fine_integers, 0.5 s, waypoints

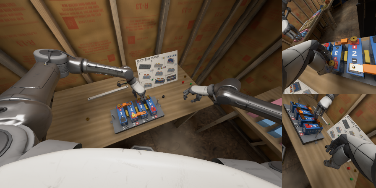R 505 -301 193, 1 0 -100, 55 83 1, 29, tips 15 28 134, 26 73 135, 7 73 135, -11 44 71. L 514 60 139, 0 2 -100, 46 89 1, 28, tips 15 -29 134, 26 -73 135, 7 -72 135, -11 -43 71. Base. Head 5 55. Camera 128 5 761, 57 5 -82, 9 -100 0
50529,-30088,19336,9080,30008,88,2857,1487,2827,13436,2574,7308,13516,661,7300,13521,-1094,4357,7120,51401,6041,13942,-7454,-30456,-238,2782,1496,-2861,13407,2588,-7282,13517,668,-7245,13487,-1059,-4331,7124,0,0,0,929,9614

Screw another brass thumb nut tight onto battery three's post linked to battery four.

50549,-30075,19317,9077,30008,65,2846,1514,2833,13439,2596,7340,13572,638,7360,13516,-1095,4364,7041,51269,5920,13876,5592,-30929,-55,2803,1482,-2875,13406,2598,-7340,13565,690,-7283,13466,-1061,-4357,7118,-16,-1,4,949,9615
